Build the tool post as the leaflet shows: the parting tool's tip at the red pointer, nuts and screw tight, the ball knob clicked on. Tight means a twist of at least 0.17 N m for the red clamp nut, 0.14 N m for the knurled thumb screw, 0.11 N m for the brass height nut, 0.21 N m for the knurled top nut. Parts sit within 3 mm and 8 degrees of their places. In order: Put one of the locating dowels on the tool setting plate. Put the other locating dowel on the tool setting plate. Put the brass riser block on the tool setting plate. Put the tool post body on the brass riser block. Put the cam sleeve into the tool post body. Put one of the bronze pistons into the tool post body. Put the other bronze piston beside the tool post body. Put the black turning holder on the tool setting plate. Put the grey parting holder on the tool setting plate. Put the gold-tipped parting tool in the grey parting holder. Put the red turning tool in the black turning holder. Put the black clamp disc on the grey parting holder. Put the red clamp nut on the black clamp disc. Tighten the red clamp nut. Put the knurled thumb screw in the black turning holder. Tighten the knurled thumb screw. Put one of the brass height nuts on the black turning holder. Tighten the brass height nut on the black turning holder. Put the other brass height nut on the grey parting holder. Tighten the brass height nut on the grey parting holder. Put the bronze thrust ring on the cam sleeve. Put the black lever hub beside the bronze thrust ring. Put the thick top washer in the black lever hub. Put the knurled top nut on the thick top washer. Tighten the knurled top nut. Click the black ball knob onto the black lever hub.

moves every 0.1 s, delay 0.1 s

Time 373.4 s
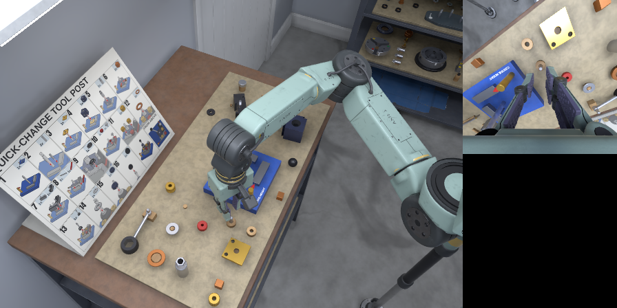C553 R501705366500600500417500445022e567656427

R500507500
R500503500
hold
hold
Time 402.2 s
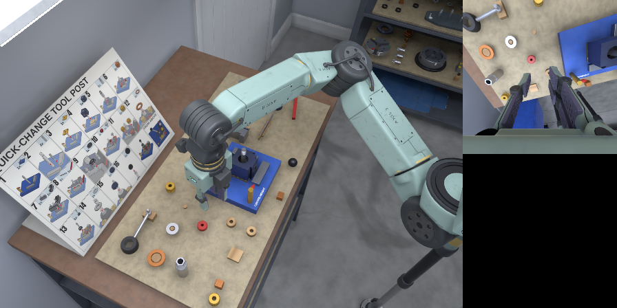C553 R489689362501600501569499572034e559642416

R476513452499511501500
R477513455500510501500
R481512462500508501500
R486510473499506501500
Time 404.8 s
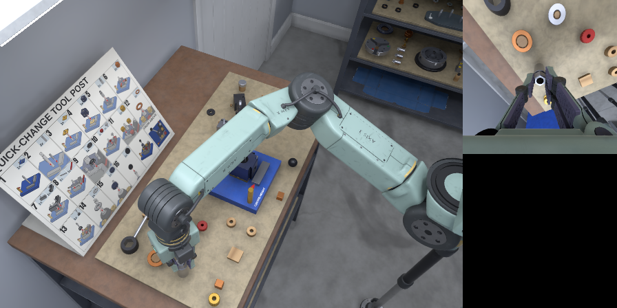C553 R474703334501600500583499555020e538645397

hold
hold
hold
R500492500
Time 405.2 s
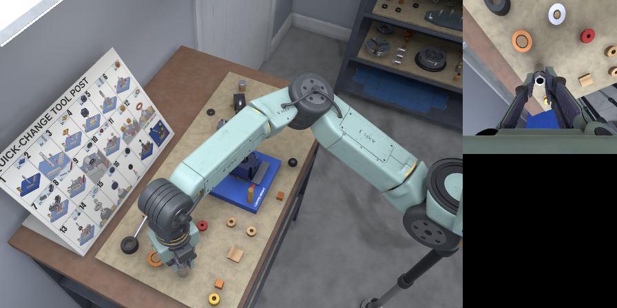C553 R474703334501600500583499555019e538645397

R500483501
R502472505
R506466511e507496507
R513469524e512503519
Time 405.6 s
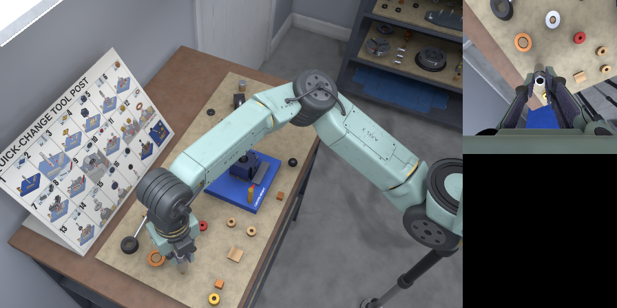C553 R475695336501600500583499555019e540642396

R518477537e521501528
R522481544
R523482545
R524482547
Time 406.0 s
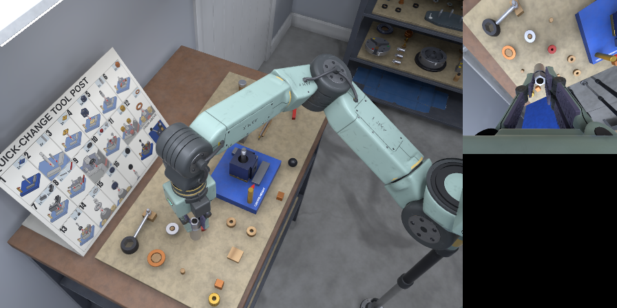C553 R483684352500600500583500555019e548642407

R523483547
R524482547
R523482546
R523482547e532500519
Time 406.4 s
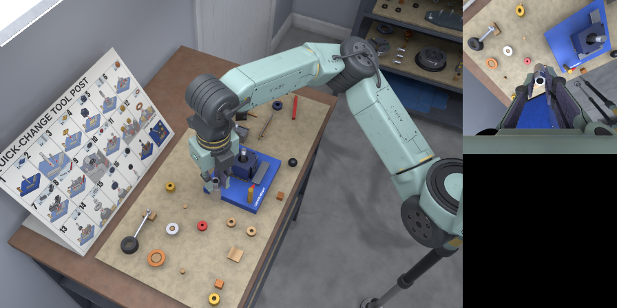C553 R494677372500600500583500555019e564640419

R523483546e534496515
R523483545e535493512
R523483545
R517491535
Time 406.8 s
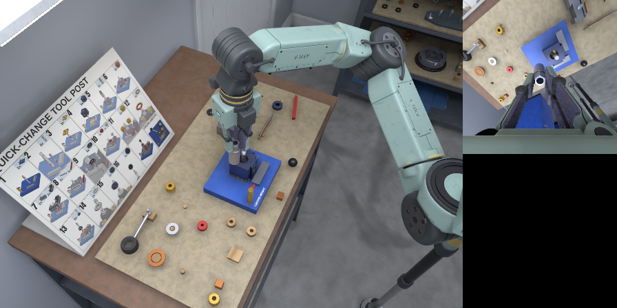C553 R504669391501600500583500555019e580638426

R512501525
R506508512
R502510504
R500508500
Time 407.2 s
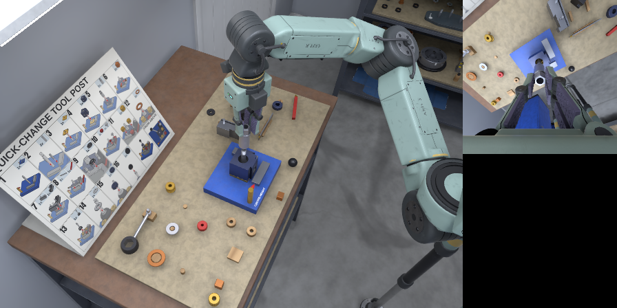C553 R509670401501600500583499555019e588640429

R499504499
hold
hold
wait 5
R501500500500500499500
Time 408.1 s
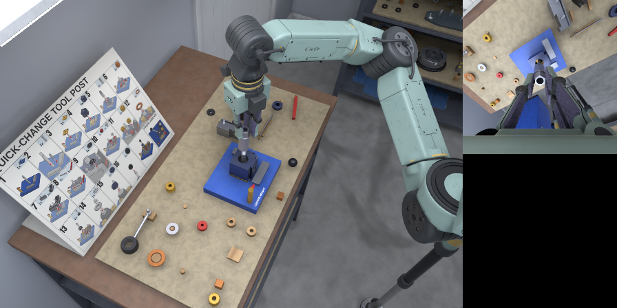C553 R509672400501600500583499555019e588641429

R501501500
R500502500501500499500
R500503499
R500505499
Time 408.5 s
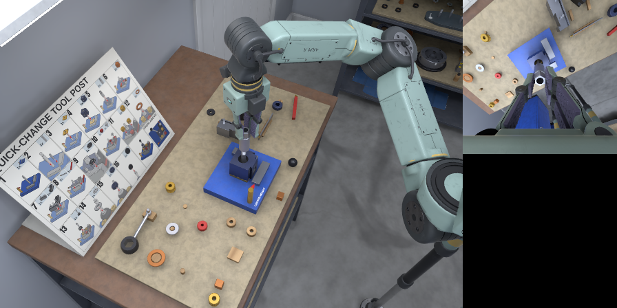C553 R509672400503600501583497555019e588641429

R500508500
R500513500
R500517500
R500518500
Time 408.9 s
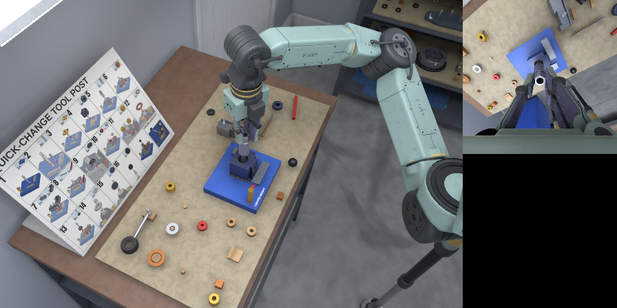C553 R509677400502600501583497555019e588642430

R501517500
R500514500
R500513500
R500516500
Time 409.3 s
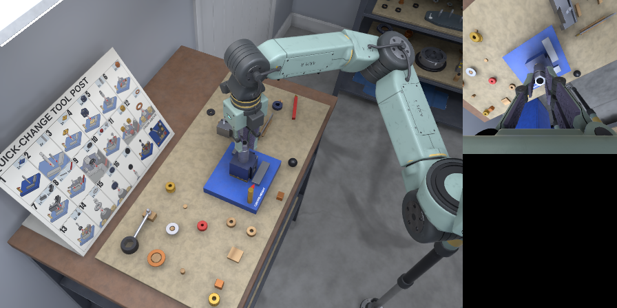C553 R509684400502600501583497555019e589646432

R500520500
R500521500
R500518500
R501512500
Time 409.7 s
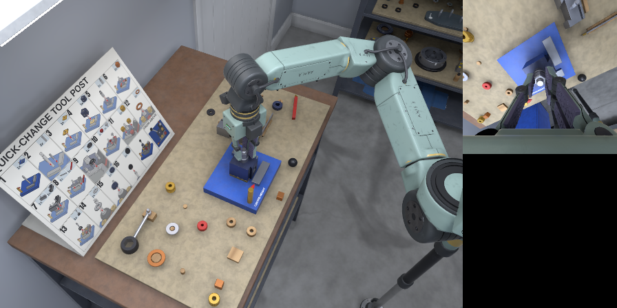C553 R509693400503600501583497555019e589650433

R501507500
R500503500
hold
hold
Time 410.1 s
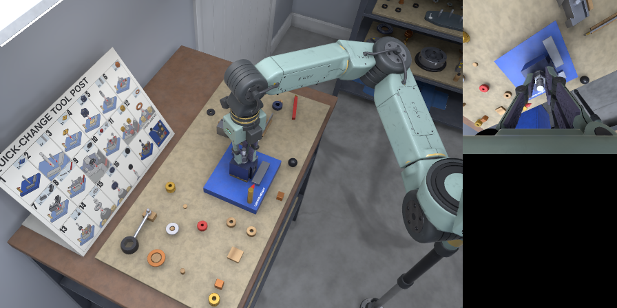C553 R509696400502600501583498555019e590651434

R500501500500500500510
R500501500500500500508
hold
R500500500
hold
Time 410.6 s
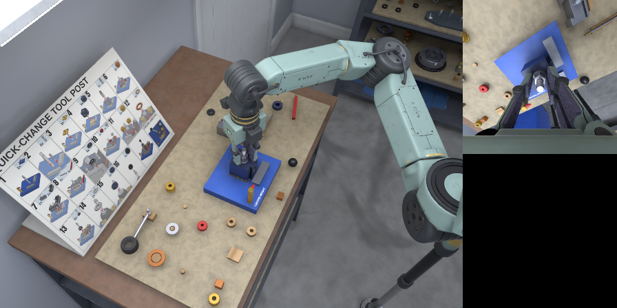C553 R509696400502600501583498555028e590651434

hold
R500493500e498501500
R500484500
R500473499
R499466497500498500500
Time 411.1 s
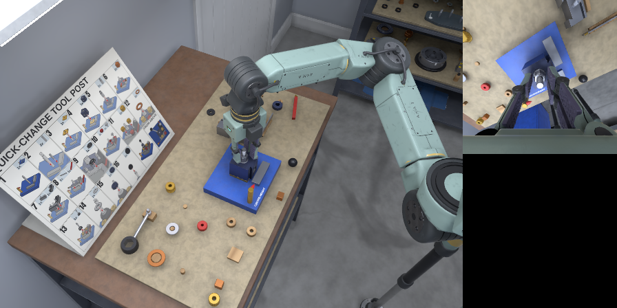C553 R509693400502600501583498555028e589651434

R497472489500495500500
R495484480500492500494
R491500468500487500500
R489512459500483500500
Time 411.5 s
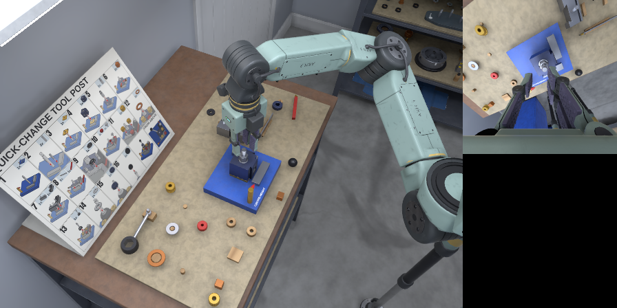C553 R508681395502600501579498561028e586645431

R488519454500481500500
R488520452499481500500
R487520452499481500500
R488521452499480500500e464512485
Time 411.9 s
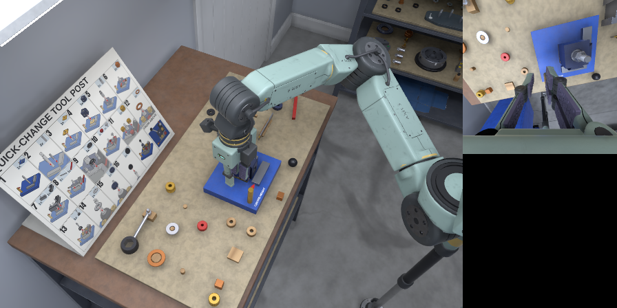C553 R502688376502600501560498580022e573647427

R488521451499480501500e464514483
R487521452499481501500
R487521453499481501500
R488520453499481501500
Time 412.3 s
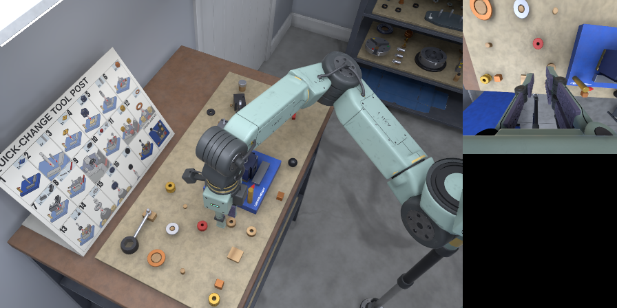C553 R496698355501600501533498594022e557652419

R488520452499480501500
R488520454499481501500
R490517463500485500500
R493513475500490500500
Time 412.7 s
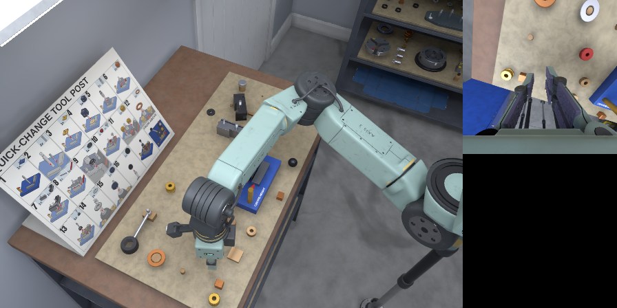C553 R491706335500600501504499600022e542656407

R497507488499495501500
R499503496
hold
hold
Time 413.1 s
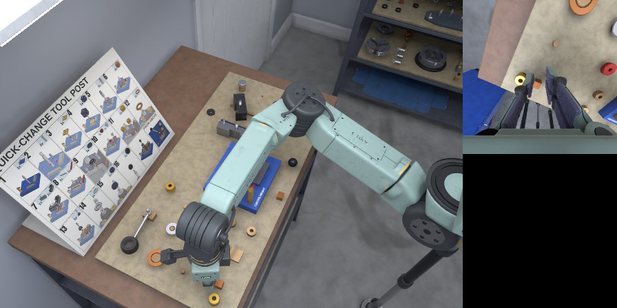C553 R489710328500600501495499600022e538658403

R500500501
hold
hold
hold
R500502500
